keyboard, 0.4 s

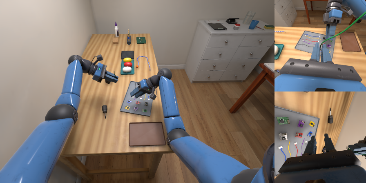R -16 587 545, -70 71 4, -69 -66 -30, 30. L -127 502 590, 83 55 5, -4 15 -99, 11. Camera 707, 0 72 70, 100 0 0

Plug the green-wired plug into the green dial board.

R> d34 f26 s18 k32 e27 j5 L> d50 f50 s26 k3 q1 l1 x4
